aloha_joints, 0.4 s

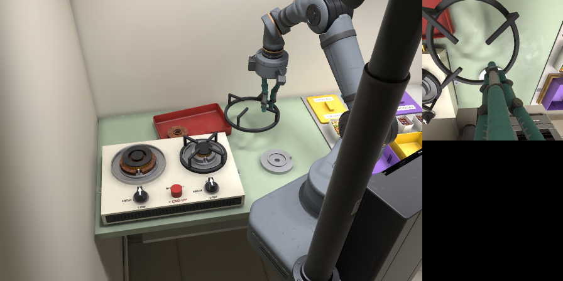R joints 67 -61 39 90 -16 60 -46, 526 -193 157, -1 0 -100, 39 -92 0, 15. Torso joints 794. Base. Camera -287 565 987, 62 -41 -67, -54 -84 1
[1.174, -1.057, 0.680, 1.577, -0.284, 1.046, -0.795, 0.11, 0.794, 0.000, 0.000, 0.000]

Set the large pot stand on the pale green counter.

[1.263, -0.958, 0.838, 1.475, -0.258, 0.965, -0.957, 0.00, 0.795, 0.000, 0.000, 0.000]
